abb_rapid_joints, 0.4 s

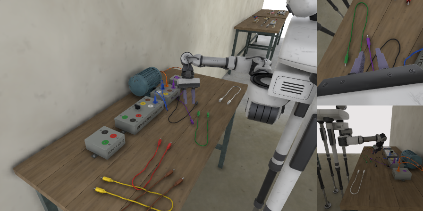R joints 85 93 -87 107 -55 100 -103, 582 -156 96, -33 43 -84, 78 63 1, 30. Torso joints 592. Base. Camera 232 741 646, 44 -73 -52, -86 -52 0
MoveAbsJ [84.6,92.7,-87.4,106.7,-54.8,99.7,-103.5], vmax, fine, tool0;
g_MoveTo 30.2;
Set_torso [592.1];
Set_base [0.0,0.0,0.0];

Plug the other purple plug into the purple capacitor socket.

MoveAbsJ [85.1,84.8,-93.3,104.6,-47.2,101.9,-103.8], vmax, fine, tool0;
Set_base [0.1,0.0,0.0];
